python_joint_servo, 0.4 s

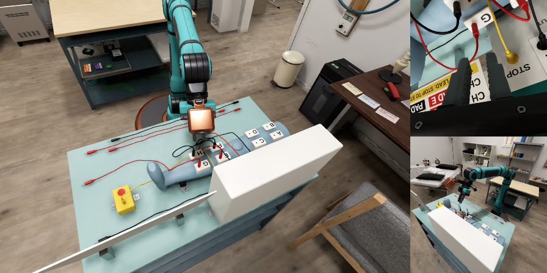R joints 33 -6 96 1 64 5, 593 -345 1077, 37 -23 -90, 61 79 6, 20. Base. Camera 899 -668 1651, -40 47 -79, 69 72 7
arm.servo_j([0.582, -0.100, 1.674, 0.019, 1.113, 0.087])
arm.gripper.move(0.020)
base.move(0.000, 0.000, 0.000)

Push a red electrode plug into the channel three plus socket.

arm.servo_j([0.759, -0.064, 1.642, 0.015, 1.162, 0.135])
